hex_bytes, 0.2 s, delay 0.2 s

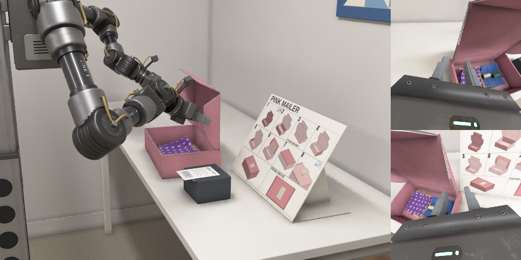R 24 425 1521, 65 52 56, 66 -1 -76, 40. L -88 425 1881, 85 52 -9, -11 1 -99, 40. Base. Camera 1412, 0 29 96, 100 -1 0

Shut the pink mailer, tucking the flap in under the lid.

80E8387C586A8117D8AC88387CD7B679F7C8835998800800800
